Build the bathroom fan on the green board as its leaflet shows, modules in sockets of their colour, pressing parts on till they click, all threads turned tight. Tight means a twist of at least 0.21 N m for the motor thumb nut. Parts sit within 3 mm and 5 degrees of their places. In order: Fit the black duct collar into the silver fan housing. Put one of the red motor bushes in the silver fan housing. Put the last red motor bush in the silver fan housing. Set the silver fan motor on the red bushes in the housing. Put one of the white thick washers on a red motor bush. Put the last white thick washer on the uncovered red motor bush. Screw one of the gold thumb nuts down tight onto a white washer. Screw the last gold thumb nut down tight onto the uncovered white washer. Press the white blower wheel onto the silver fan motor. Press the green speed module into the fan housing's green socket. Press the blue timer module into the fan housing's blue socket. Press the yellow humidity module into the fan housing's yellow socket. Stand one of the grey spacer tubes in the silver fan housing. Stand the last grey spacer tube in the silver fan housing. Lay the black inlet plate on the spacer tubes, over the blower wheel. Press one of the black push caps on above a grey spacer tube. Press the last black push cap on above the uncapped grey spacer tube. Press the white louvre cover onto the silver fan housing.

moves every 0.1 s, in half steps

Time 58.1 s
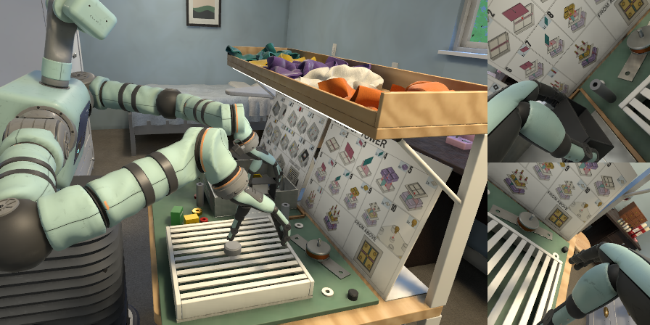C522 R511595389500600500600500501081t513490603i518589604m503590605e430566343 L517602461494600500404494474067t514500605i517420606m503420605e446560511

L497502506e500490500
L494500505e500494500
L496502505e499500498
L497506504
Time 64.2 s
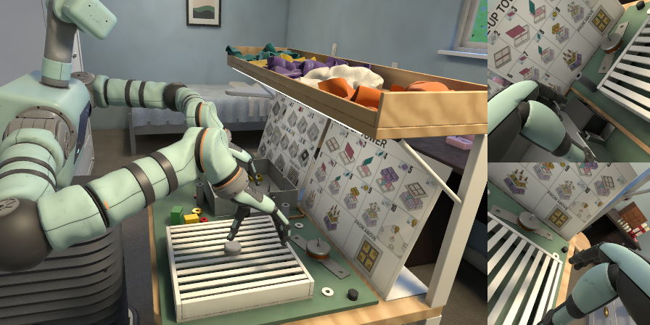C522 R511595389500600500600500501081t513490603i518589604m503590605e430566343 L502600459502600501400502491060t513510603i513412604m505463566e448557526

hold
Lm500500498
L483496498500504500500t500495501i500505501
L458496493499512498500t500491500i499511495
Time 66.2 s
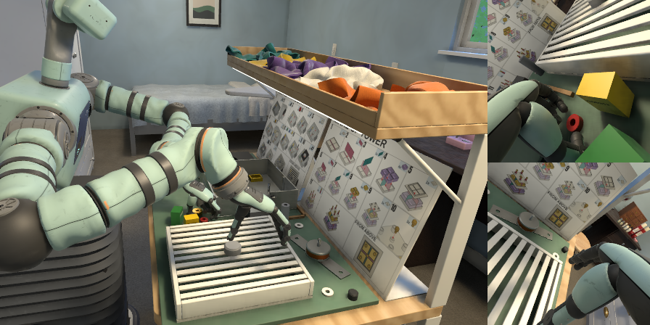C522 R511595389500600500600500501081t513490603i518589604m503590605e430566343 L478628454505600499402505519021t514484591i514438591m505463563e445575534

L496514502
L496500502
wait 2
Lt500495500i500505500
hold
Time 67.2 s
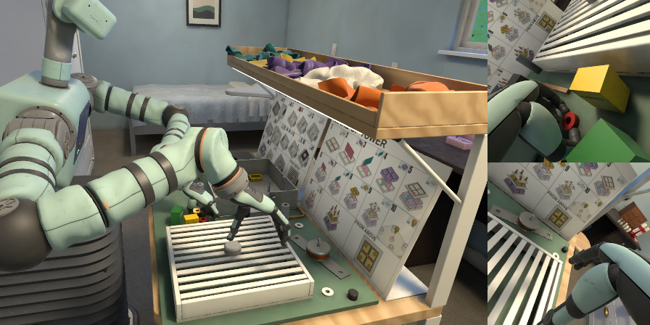C522 R511595389500600500600500501081t513490603i518589604m503590605e430566343 L478629455505600499402505519012t514479590i515445591m505463563e445577534

Lt501497500i500505500
Li500503500
Lt500499500i500502499m500500499
Lt500496499i501504498m500500497
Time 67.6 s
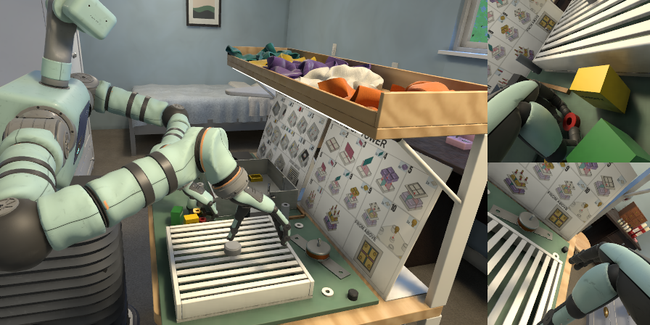C522 R511595389500600500600500501081t513490603i518589604m503590605e430566343 L478629455505600499402505519009t514477590i515447592m505463562e445577534

Lt500495498i501506497
Li501506497m500500497
Lt501493498i501508497m500500497
hold
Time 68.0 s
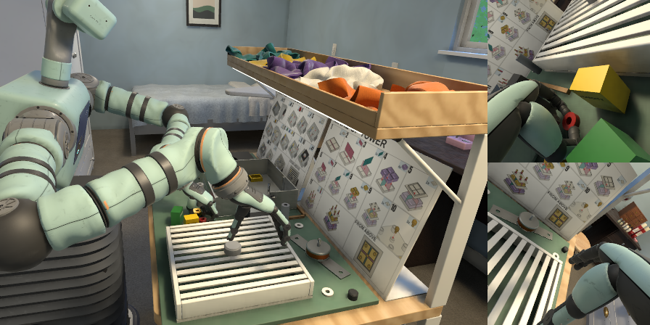C522 R511595389500600500600500501081t513490603i518589604m503590605e430566343 L478629455505600499402505519008t514476590i515448591m505463559e445577534

Lm500500497
hold
hold
L498492501m500500498
L498484501
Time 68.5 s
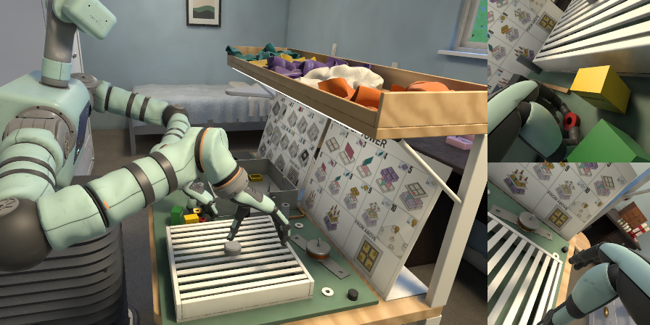C522 R511595389500600500600500501081t513490603i518589604m503590605e430566343 L478629455505600499402505519008t514476591i515448592m505463555e445577534

L498460501e507472501
L497434504m500499498
L500408509500502500500
L507396521500506500500
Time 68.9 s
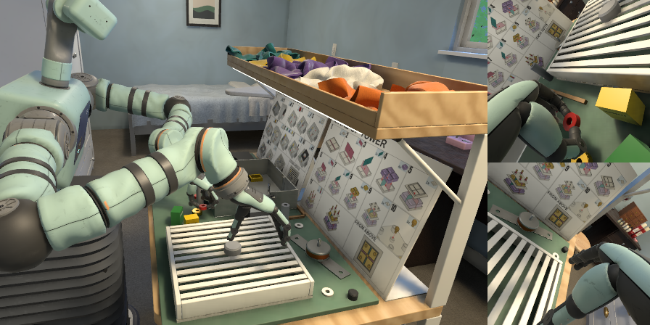C522 R511595389500600500600500501081t513490603i518589604m503590605e430566343 L479616455505600499402505520009t514477591i515448592m505462553e447568536

L520418555500516500500
L538450586500524500500
L559476596500526500500
L575492592500522500500
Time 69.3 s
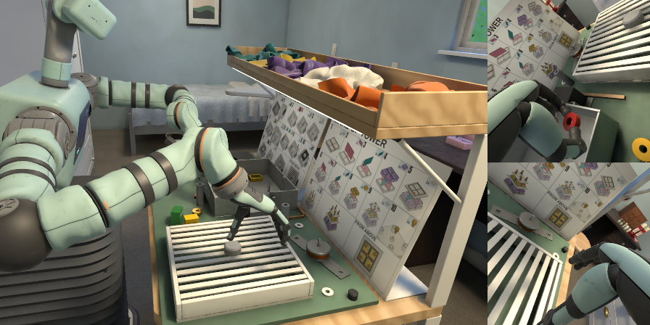C522 R511595389500600500600500501081t513490603i518589604m503590605e430566343 L487603471505600498406505535009t514477591i515448592m505462553e443564552

L586498584500518500500
L592498576502516499500
L594500573502514499500
L595508570500512500500
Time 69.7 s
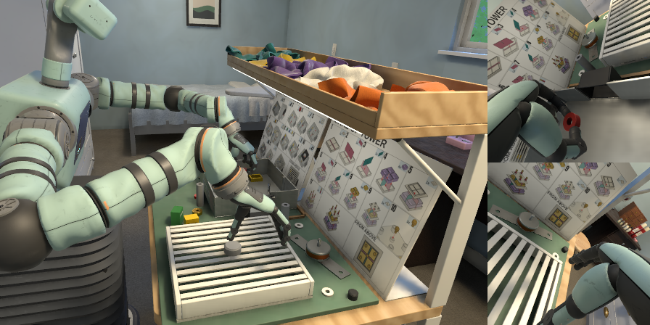C522 R511595389500600500600500501081t513490603i518589604m503590605e430566343 L508604488504600498411504546009t514477591i515448592m505462553e441566559

L590528566499512498500
L578546559501510497500
L549554538501506497500
L522552516t500493497
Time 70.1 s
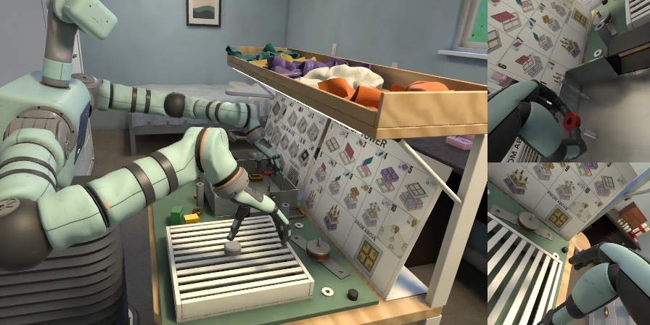C522 R511595389500600500600500501081t513490603i518589604m503590605e430566343 L525613499504600497415505553009t514477591i515448592m505462553e442571553

L505532504
hold
hold
hold
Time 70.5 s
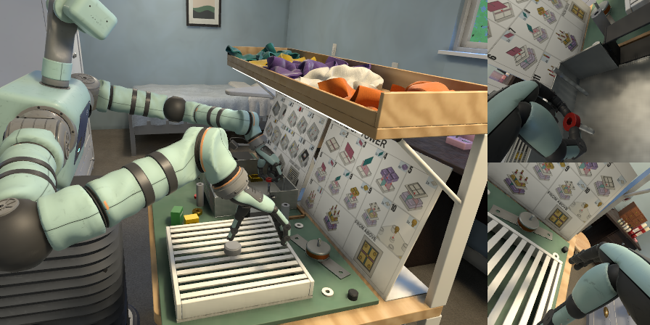C522 R511595389500600500600500501081t513490603i518589604m503590605e430566343 L526617500504600497415505553009t514476591i515448592m505462553e442574552

hold
hold
L497498499
hold
hold
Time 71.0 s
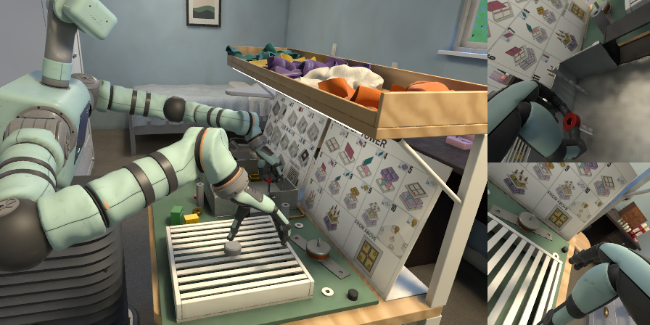C522 R511595389500600500600500501081t513490603i518589604m503590605e430566343 L526617500504600497415505553009t514476591i515448592m505462553e442574552

L496496502500502500500
hold
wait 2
L496498500
L496502500
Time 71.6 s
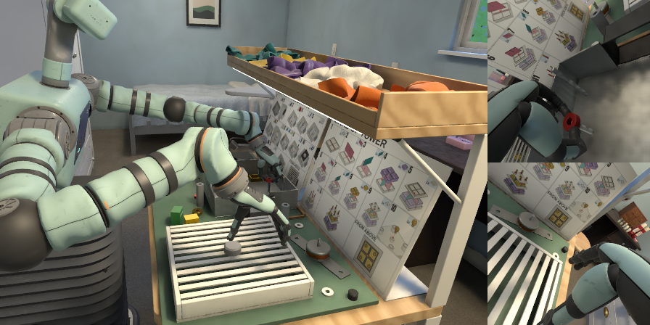C522 R511595389500600500600500501081t513490603i518589604m503590605e430566343 L526617500504600497416505553009t514476591i515448592m505462553e442574552

L496506502
L498508501
L498508501
L496508502
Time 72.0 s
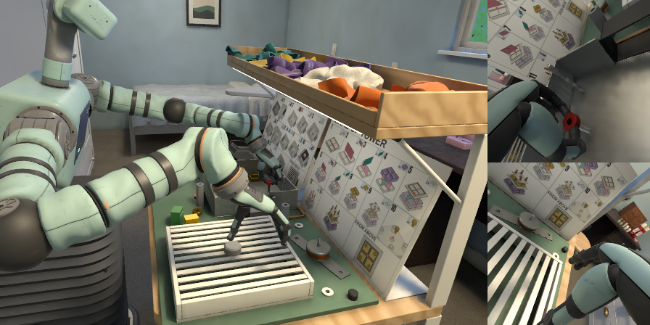C522 R511595389500600500600500501081t513490603i518589604m503590605e430566343 L526620500504600498416505553009t514476591i515448592m505462553e442575552

L496508500
L496506500
L496508502
L496508502
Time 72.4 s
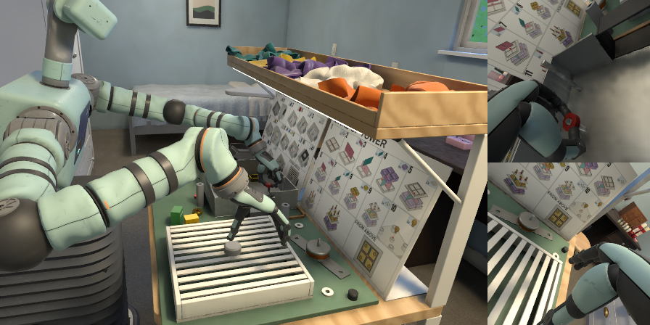C522 R511595389500600500600500501081t513490603i518589604m503590605e430566343 L526622500504600497415505553009t513476591i515448592m505462553e441576551

L496508500
L496508500
L496508502
L496508502
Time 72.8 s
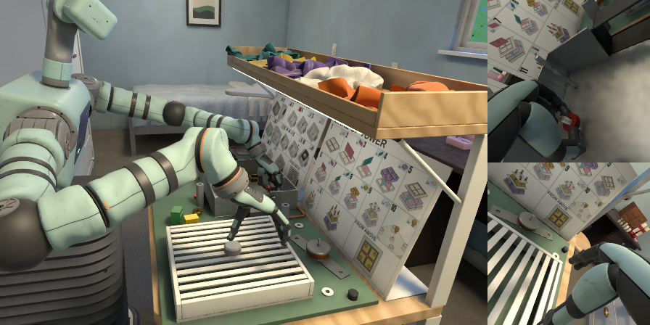C522 R511595389500600500600500501081t513490603i518589604m503590605e430566343 L526625500504600498416505553009t513476591i515448592m505462553e441578551

L496508500
L496508500
L496496502
hold
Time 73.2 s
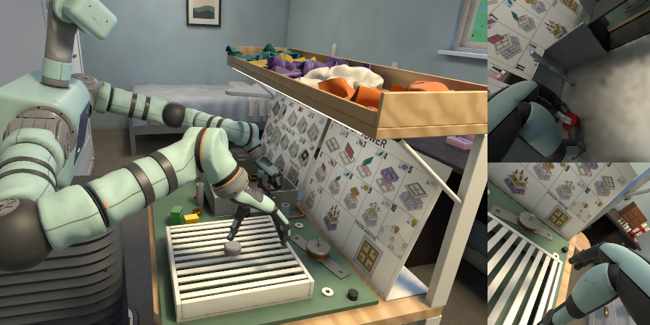C522 R511595389500600500600500501081t513490603i518589604m503590605e430566343 L526626500504600497415505553009t513476591i515448592m505462552e441578551

hold
L496496500
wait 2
Lt500494496i501507497
Lt500495497i501505498
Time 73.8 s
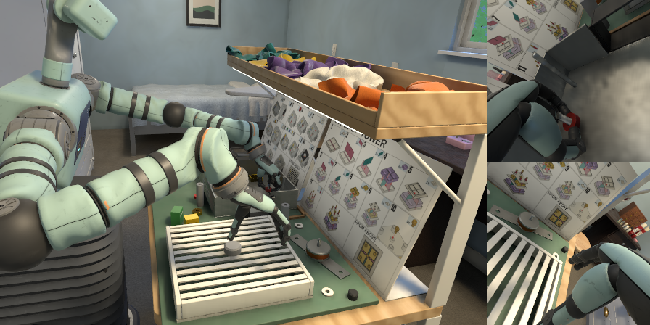C522 R511595389500600500600500501081t513490603i518589604m503590605e430566343 L526625500504600497416505553009t513476591i515448592m505462553e441578551

Li501506498
Lt500494497i501507497
Li502508496
hold
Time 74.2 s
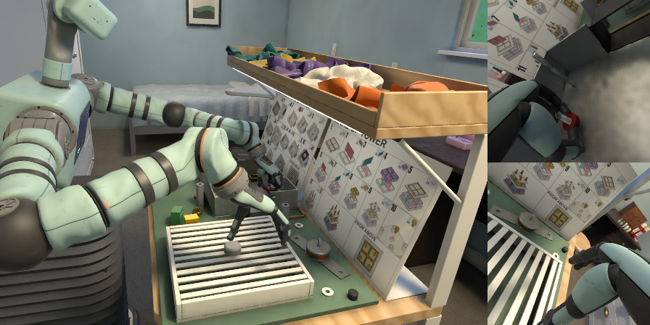C522 R511595389500600500600500501081t513490603i518589604m503590605e430566343 L526626500504600497415505553008t513476591i515448592m505462553e441578551

hold
L496496500
hold
L495500498
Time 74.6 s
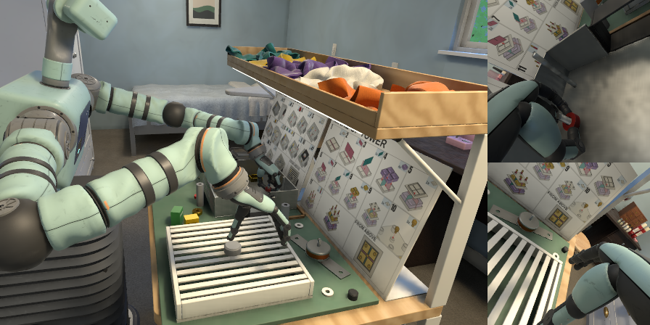C522 R511595389500600500600500501081t513490603i518589604m503590605e430566343 L526625500504600497416505553008t512476591i516448592m505462553e441578551

L495504498499498498500
L495506498t502494497i500507497
L496508500
L496504500
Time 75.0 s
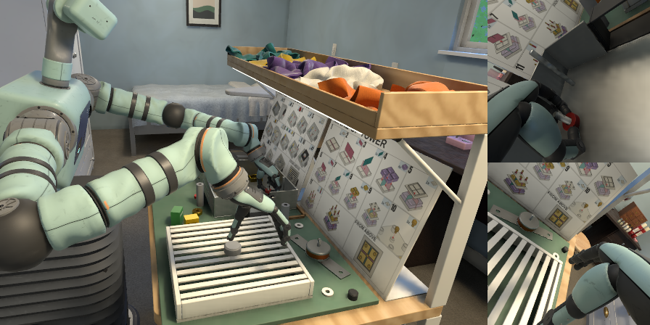C522 R511595389500600500600500501081t513490603i518589604m503590605e430566343 L526627500505600497415506552008t513476591i515447592m505462552e441579551

hold
hold
Lt501495498i501506498
Lt500498499i500502499
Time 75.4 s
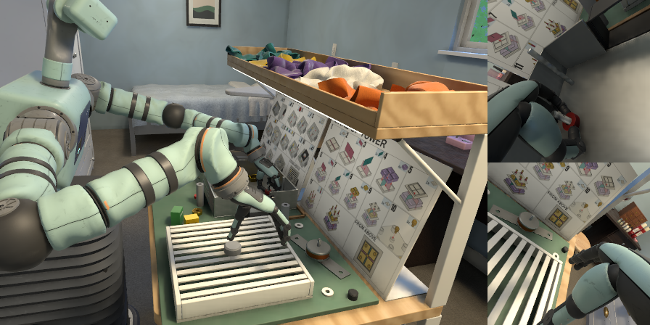C522 R511595389500600500600500501081t513490603i518589604m503590605e430566343 L526627500505600497415506552009t513476591i515447592m505462552e441579551

Lt500501500i500499500
Lt500502500i500499500
Lt500503500i500498500
Lt500503500i500498500
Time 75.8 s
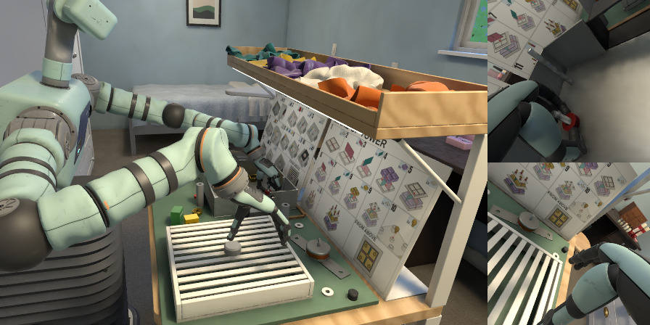C522 R511595389500600500600500501081t513490603i518589604m503590605e430566343 L526627500505600497415506552012t513478591i514445593m505462552e441579551

Lt499505500i499493499m500500501
Lt500506500i499492499m500500502
Lt500504500i499494499m500501508
Lm500503508
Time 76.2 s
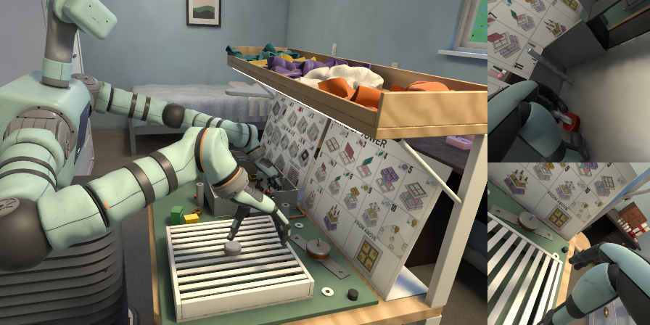C522 R511595389500600500600500501081t513490603i518589604m503590605e430566343 L525627500505600497415506552021t513484591i514437592m505463557e441579551

Lm500500509
L497494499m500499508
L497492499
L496488500m500499504
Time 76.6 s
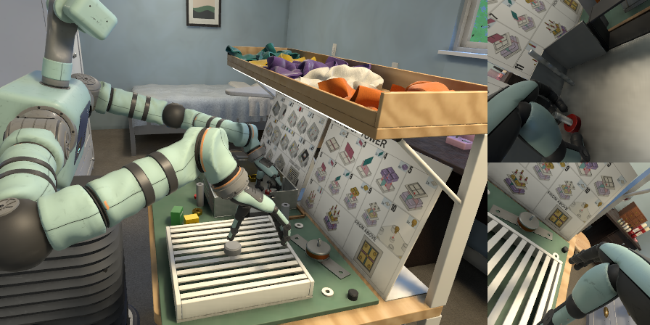C522 R511595389500600500600500501081t513490603i518589604m503590605e430566343 L526627500505600497415506552021t513484591i513437592m505463566e441579551

L496478502m500499502
L496458500500502500500
L493438499m500499500
L481416499502508499500m500501496
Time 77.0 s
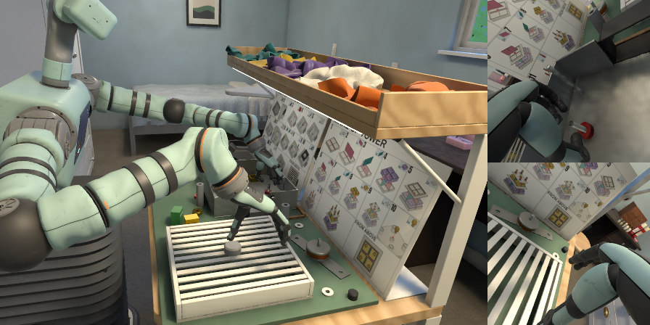C522 R511595389500600500600500501081t513490603i518589604m503590605e430566343 L525617499505600497416506554022t513484591i513437592m505462567e441576553

L466400495502518499500m500501495
L444404491502530499500
L421418487503542496500
L402442481504552495500
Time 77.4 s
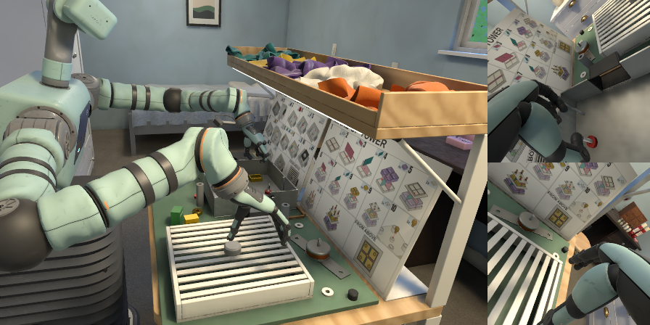C522 R511595389500600500600500501081t513490603i518589604m503590605e430566343 L511598497508600498432507573021t513484591i513437592m505463563e439568561

L390464478504558495500
L385484479502562495500
L385494479502564495500
L385506479500564496500
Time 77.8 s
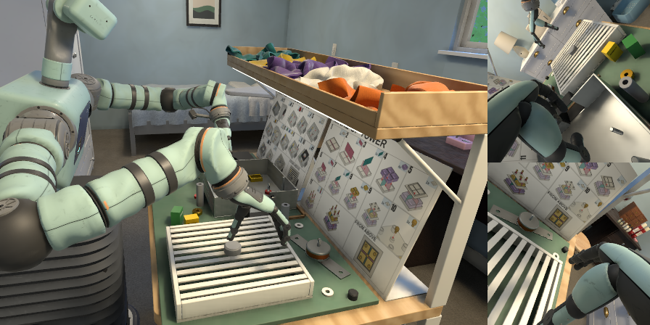C522 R511595389500600500600500501081t513490603i518589604m503590605e430566343 L487595492512599496473507596021t513484591i513437592m505463563e433570571

L388520479500560496500
L412550483499548498500
L441574490499532498500
L469574496500516500500
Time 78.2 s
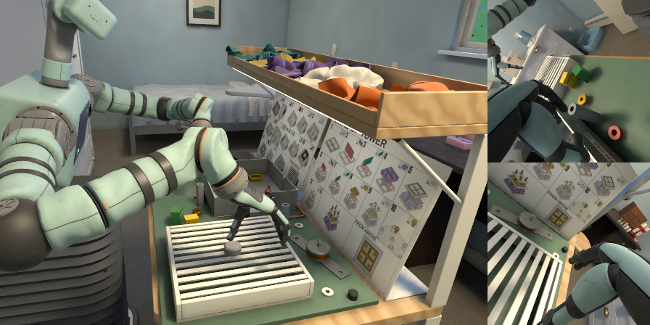C522 R511595389500600500600500501081t513490603i518589604m503590605e430566343 L471608489514599492503508600021t513484591i513437592m505463563e428579574

L488560499
L496534500
hold
hold
L498496501
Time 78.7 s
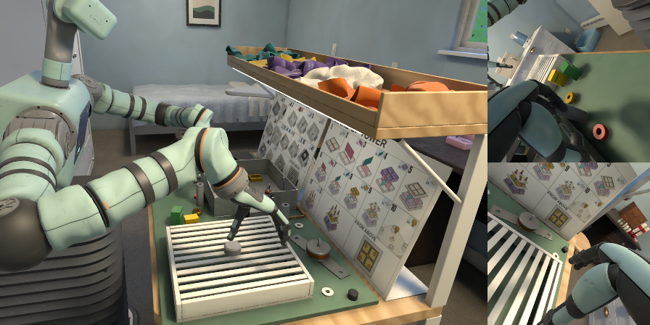C522 R511595389500600500600500501081t513490603i518589604m503590605e430566343 L470614489513599492504507600021t513484591i513437592m505463563e426585573

hold
hold
L499510503500502500500
L497524504
L497532504
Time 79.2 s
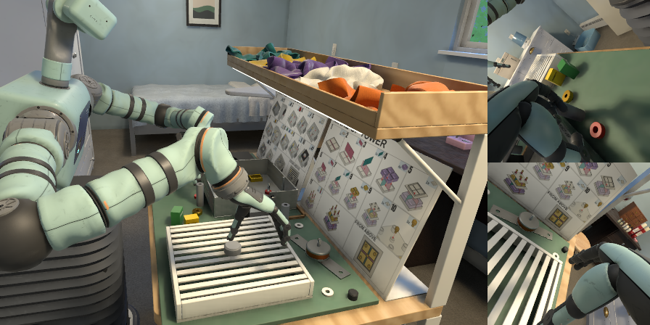C522 R511595389500600500600500501081t513490603i518589604m503590605e430566343 L470617489513599492505507600021t513484591i513437592m505463563e425586573

L496534502
L498534501
L498532501
L498530501
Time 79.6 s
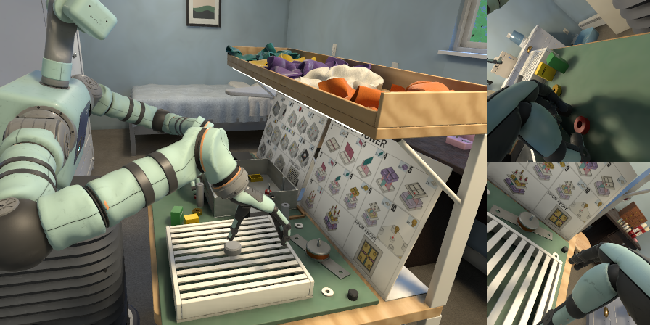C522 R511595389500600500600500501081t513490603i518589604m503590605e430566343 L470625489512599492505508600021t513484591i513437592m505463563e424591572

L498526501
L496516502
hold
Lt501500500
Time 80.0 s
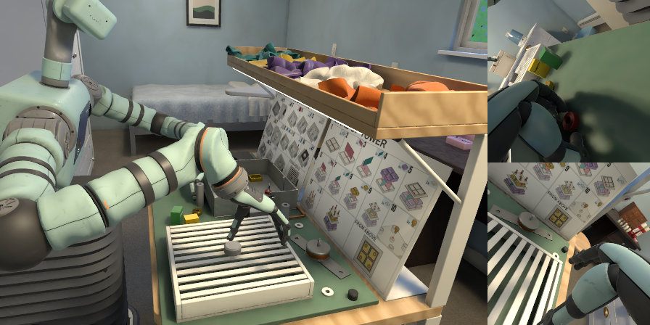C522 R511595389500600500600500501081t513490603i518589604m503590605e430566343 L470629489513599492505507600021t512484590i513437592m505463563e422593572

hold
Lt501498501i500503500
Lt502496501i501505500
Li501505500
Lt501496500i500505500
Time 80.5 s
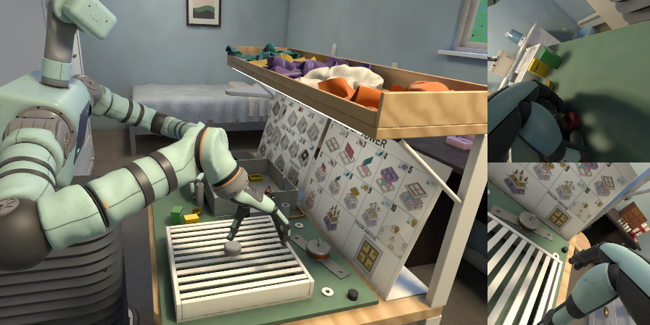C522 R511595389500600500600500501081t513490603i518589604m503590605e430566343 L470629489513599492505507600017t513482590i514441591m505463563e423593572

Lt501497500i500505500
Li501505500
Lt501497500i501505500
Lt501497500i501505500
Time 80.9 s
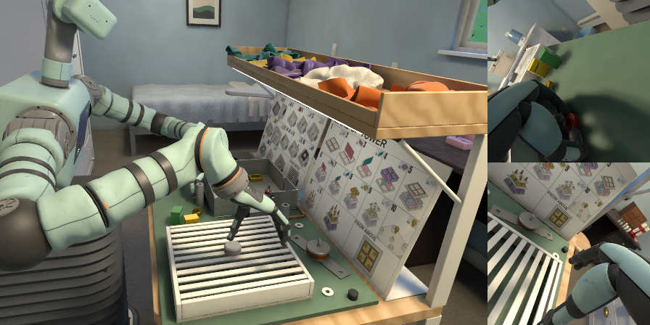C522 R511595389500600500600500501081t513490603i518589604m503590605e430566343 L470629489513599492505507600011t514479590i515447592m505463562e423593572

Lt501496501i500505500
L497498499t500499500i500501499
Lt500497499i500503498m500500498
Lt501494498i501506496m500500497
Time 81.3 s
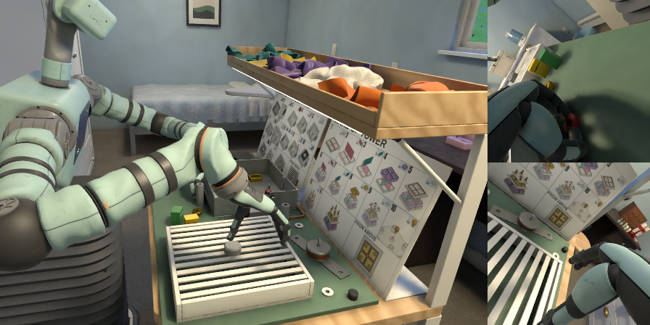C522 R511595389500600500600500501081t513490603i518589604m503590605e430566343 L470629489513599492505507600009t514477590i515448592m505463562e423593572

hold
Lt501494498i502509496m500500497
hold
Lm500500497
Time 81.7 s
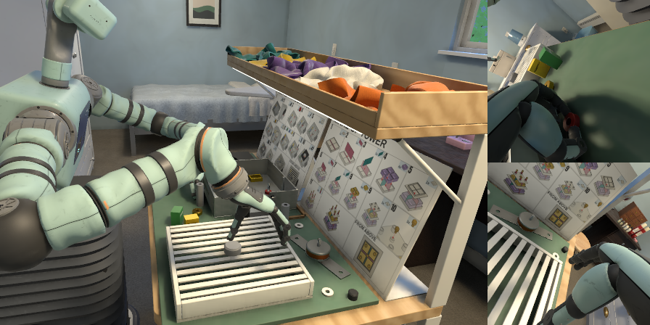C522 R511595389500600500600500501081t513490603i518589604m503590605e430566343 L470629489513599492505507600008t514476590i515448592m505463558e423593572

hold
hold
L498494501i501508496m500500498
L498486501
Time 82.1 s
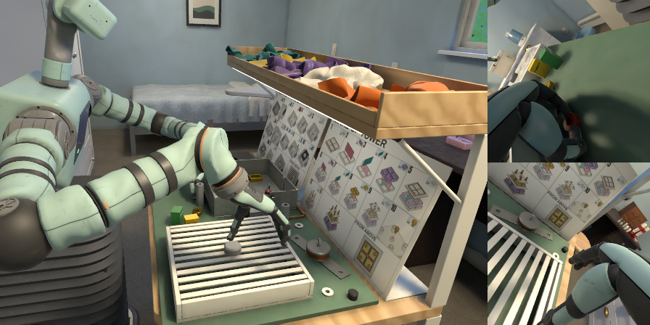C522 R511595389500600500600500501081t513490603i518589604m503590605e430566343 L470628489513599492505507600008t515476591i516448592m505463556e423593572

L498472501
L498462501m500500498
L496454502
L498446501
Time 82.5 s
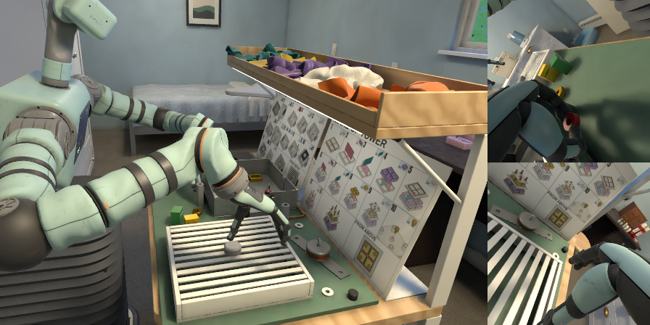C522 R511595389500600500600500501081t513490603i518589604m503590605e430566343 L470620489513599492505507600008t515476591i516448592m505463554e424589573

L500438500498500501500m500499499
L509434500
L539434502500500504500
L569444503499500507500
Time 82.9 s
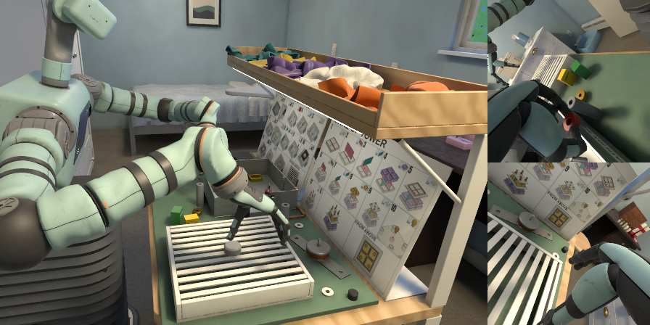C522 R511595389500600500600500501081t513490603i518589604m503590605e430566343 L477606489510599492505508600008t515476591i515448592m505462553e429580572

L580488501499500507500
L574538500499500507500
L547558500
L517554502
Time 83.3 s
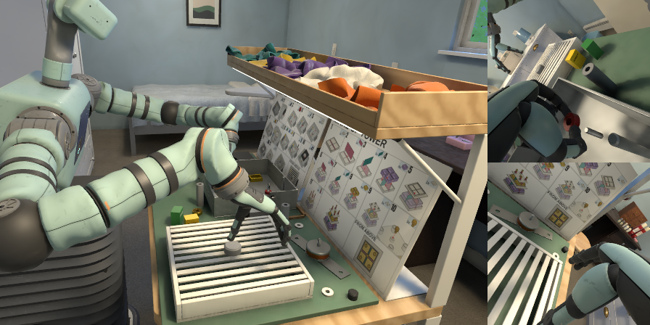C522 R511595389500600500600500501081t513490603i518589604m503590605e430566343 L490614489505599491505509600008t515476591i516448592m505462553e436580562

L501534502502498499500
L496510502
hold
hold
hold
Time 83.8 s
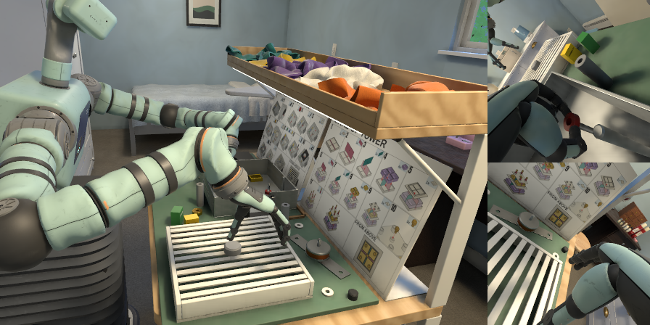C522 R511595389500600500600500501081t513490603i518589604m503590605e430566343 L490617489505600492504508600008t515476591i516448592m505462553e435583561

hold
L496500502
L496504502
L498506501
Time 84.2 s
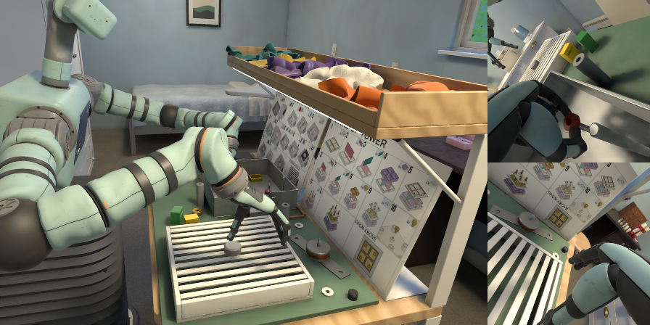C522 R511595389500600500600500501081t513490603i518589604m503590605e430566343 L490618489506600492504508600008t515476591i515448592m505462553e435583561

L498506501
L498508501
L498508501
L496506502
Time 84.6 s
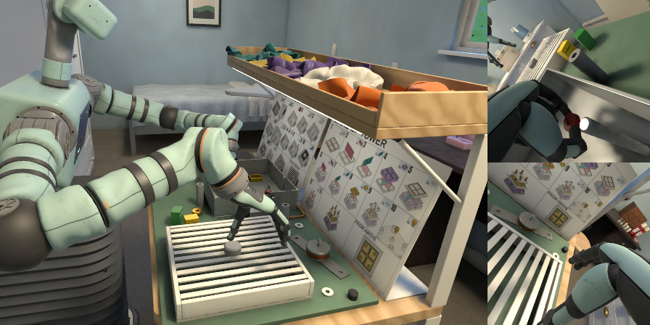C522 R511595389500600500600500501081t513490603i518589604m503590605e430566343 L490620489505600492504508600008t515476591i515448592m505462553e435584561

L496506502
L498508501
L498508501
L496506502t499494497
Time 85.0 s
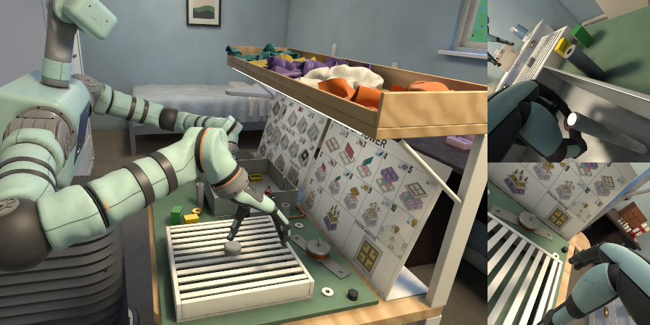C522 R511595389500600500600500501081t513490603i518589604m503590605e430566343 L490623489506600492504508600008t515476591i515448592m505462553e434586560

L496506502
L496508502
L498508501
L498506501
